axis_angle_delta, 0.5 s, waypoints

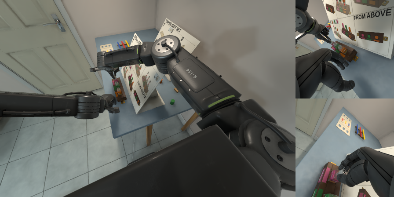R 667 -11 88, 1 0 -100, 97 -26 0, 10, tips 13 26 104, 20 47 105, 5 51 104, -9 36 47, -18 35 43. L 423 40 101, 0 0 -100, -94 33 0, 36, tips 13 -15 104, 20 -63 105, 6 -63 105, -8 -34 55, -18 -32 50. Base. Camera 121 -27 539, 53 -22 -82, -38 -92 0

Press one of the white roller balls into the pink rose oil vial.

right position: -0.1 -0.2 1.2; rotation: -0.15 0.97 0.17 0.1; gripper: 2.2; thumb: 0.0 -0.4 0.0; index: 0.0 1.0 0.0; middle: 0.0 0.7 0.1; ring: 0.0 -0.2 0.5; little: 0.0 -0.2 0.4
left position: 0.0 0.0 0.0; gripper: 3.6; thumb: 0.0 0.0 0.0; ring: 0.0 0.0 0.0; little: 0.1 0.0 0.0
base: 0.0 0.0 0.0
